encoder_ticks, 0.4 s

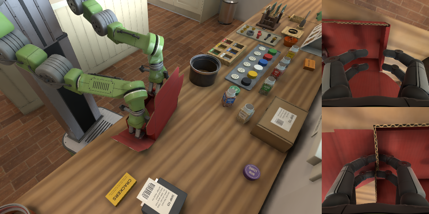R joints -11 0 51 42 37 -113 -41, 532 -111 28, 0 -1 -100, 2 100 -1, 0, tips 19 -2 140, 18 12 144, -18 7 130, -18 -7 130. L joints -15 -14 74 39 34 -112 -39, 530 92 95, 13 1 -99, 0 100 1, 30, tips 19 23 131, 18 -23 130, -18 -23 131, -18 23 131. Torso joints 734. Base. Camera 813 -455 727, -29 57 -77, 89 46 0
1922,2046,2626,2524,2466,761,1583,0,19,-2,140,18,12,144,-18,7,130,-18,-7,130,1882,1886,2893,2490,2436,774,1603,30,19,23,131,18,-23,130,-18,-23,131,-18,23,131,734,0,0,2048

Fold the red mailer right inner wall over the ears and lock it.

1921,2047,2624,2523,2464,763,1583,0,19,7,134,18,3,142,-18,-3,125,-18,4,124,1821,2021,2783,2372,2453,795,1655,30,19,23,131,18,-23,130,-18,-23,130,-18,23,131,734,0,0,2048
